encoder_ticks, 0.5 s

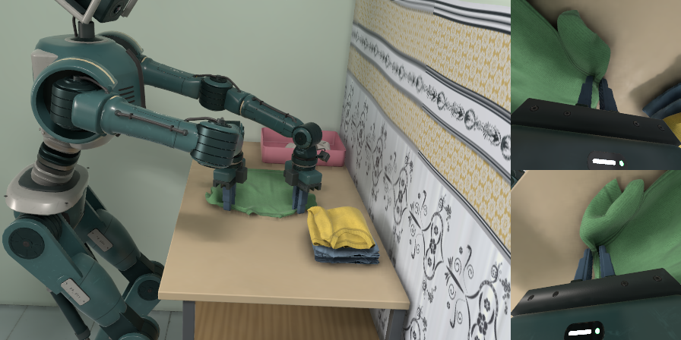R joints 81 20 -102 104 -103 74 -69, 389 -14 14, 3 6 -100, 42 91 7, 14. L joints 80 -12 -98 27 90 -80 -113, 578 -23 14, -2 3 -100, 45 -89 -3, 13. Torso joints 341. Base. Camera 340 -1358 646, 8 93 -37, 100 -6 6
2974,2279,890,3234,875,2891,1262,14,2956,1906,934,2350,3070,1133,761,13,341,0,0,2048

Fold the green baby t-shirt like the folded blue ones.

2972,2269,891,3223,873,2889,1262,5,2970,1932,887,2401,3112,1150,783,5,340,0,0,2048
